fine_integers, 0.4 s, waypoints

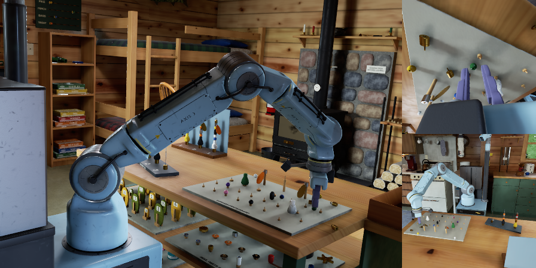R 603 -261 37, -1 0 -100, -82 -57 1, 21. Base. Camera -427 -871 432, 67 72 -19, 74 -67 6
60343,-26070,3660,27815,-14530,-122,2108,0,0,0

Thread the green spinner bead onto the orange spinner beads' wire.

60180,-26064,2286,27815,-14533,-136,2108,-2,21,0
